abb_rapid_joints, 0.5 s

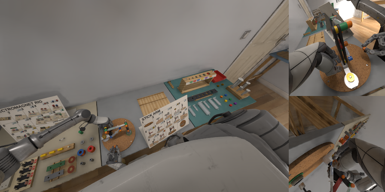R joints 12 7 -101 73 -67 -70 9, 325 110 79, 97 -22 -15, 15 92 -35, 6, tips 16 38 134, 26 59 135, 7 61 135, -11 46 61. L joints 42 42 -71 90 98 -55 -49, 470 129 92, -31 1 -95, 5 100 0, 11, tips 16 -37 134, 24 -64 136, 7 -64 135, -11 -65 131. Torso joints 945. Base. Head -24 52. Camera 123 -29 856, 56 -25 -79, -41 -91 0
T_ROB_R: MoveAbsJ [12.0,6.9,-100.9,73.2,-67.1,-69.5,9.2], vmax, fine, tool0;
T_ROB_R: g_MoveTo 6.1;
T_ROB_R: Set_thumb [16.5,37.9,134.1];
T_ROB_R: Set_index [26.2,59.3,135.2];
T_ROB_R: Set_middle [7.0,61.0,135.1];
T_ROB_R: Set_ring [-10.7,46.2,60.6];
T_ROB_L: MoveAbsJ [42.0,41.7,-71.1,90.3,98.5,-54.6,-49.2], vmax, fine, tool0;
T_ROB_L: g_MoveTo 10.9;
T_ROB_L: Set_thumb [16.3,-37.1,134.3];
T_ROB_L: Set_index [24.5,-64.3,135.9];
T_ROB_L: Set_middle [6.7,-64.1,135.3];
T_ROB_L: Set_ring [-11.2,-64.8,131.4];
Set_torso [944.5];
Set_base [0.0,0.0,0.0];
Set_head [-24.1,52.0];

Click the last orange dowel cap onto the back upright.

T_ROB_R: MoveAbsJ [18.3,7.3,-102.0,70.0,-66.6,-63.5,1.2], vmax, fine, tool0;
T_ROB_R: g_MoveTo 0.0;
T_ROB_R: Set_thumb [17.5,47.0,131.6];
T_ROB_R: Set_index [25.0,54.9,133.7];
T_ROB_R: Set_middle [6.8,56.2,133.1];
T_ROB_R: Set_ring [-10.7,45.4,61.1];
T_ROB_L: MoveAbsJ [42.0,41.8,-71.1,90.4,98.5,-54.6,-49.1], vmax, fine, tool0;
T_ROB_L: g_MoveTo 11.1;
T_ROB_L: Set_thumb [16.7,-37.1,134.3];
T_ROB_L: Set_index [24.5,-64.9,135.9];
T_ROB_L: Set_middle [6.9,-64.2,135.0];
T_ROB_L: Set_ring [-11.2,-65.2,131.4];
Set_base [0.1,-0.1,0.0];
